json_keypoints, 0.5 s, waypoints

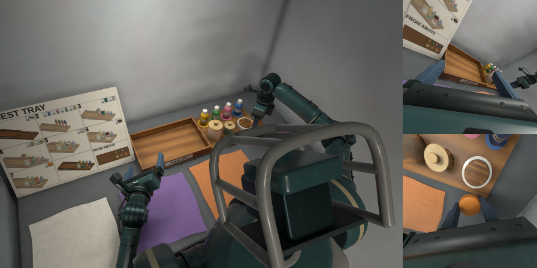R 514 -380 107, -1 0 -100, 55 -84 -1, 46. L 460 121 160, 87 -43 -23, -25 -81 53, 110. Base. Camera -60 243 903, 57 -35 -74, -45 -89 8
{"right": {"points": [514.7, -380.4, 226.5, 495.4, -352.1, 106.8, 531.9, -407.6, 106.2]}, "left": {"points": [355.5, 172.7, 187.8, 443.7, 68.7, 194.1, 476.7, 173.9, 125.1]}, "base": [0.0, 0.0, 0.000]}

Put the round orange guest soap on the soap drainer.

{"right": {"points": [572.9, -374.6, 202.3, 553.4, -349.3, 82.3, 592.4, -400.2, 82.3]}, "left": {"points": [355.6, 172.8, 187.7, 443.7, 68.7, 194.1, 476.8, 173.8, 125.1]}, "base": [0.1, 0.1, 0.000]}
